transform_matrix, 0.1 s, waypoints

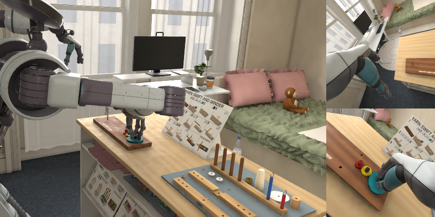R 634 133 59, 0 0 -100, 97 22 0, 8, tips 21 43 154, 34 70 155, 9 73 155. L 453 576 382, 0 0 -100, -82 -57 0, 119, tips 21 14 152, 30 -130 154, 6 -130 154. Base. Camera -233 -1396 755, 54 79 -29, 84 -54 7
right matrix: -0.223 0.975 -0.004 0.634 0.975 0.223 -0.003 0.133 -0.002 -0.004 -1.000 0.059; gripper: 0.008; thumb: 0.021 0.043 0.154; index: 0.034 0.070 0.155; middle: 0.009 0.073 0.155
left matrix: 0.568 -0.823 0.000 0.453 -0.823 -0.568 -0.003 0.576 0.002 0.002 -1.000 0.382; gripper: 0.119; thumb: 0.021 0.014 0.152; index: 0.030 -0.130 0.154; middle: 0.006 -0.130 0.154
base: 0.000 0.000 0.000

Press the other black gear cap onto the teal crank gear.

right matrix: -0.223 0.975 -0.004 0.634 0.975 0.223 -0.003 0.133 -0.002 -0.005 -1.000 0.058; gripper: 0.009; thumb: 0.022 0.043 0.154; index: 0.033 0.071 0.155
left matrix: 0.570 -0.822 -0.003 0.454 -0.822 -0.570 -0.002 0.576 0.000 0.003 -1.000 0.382
base: 0.000 0.000 -0.001
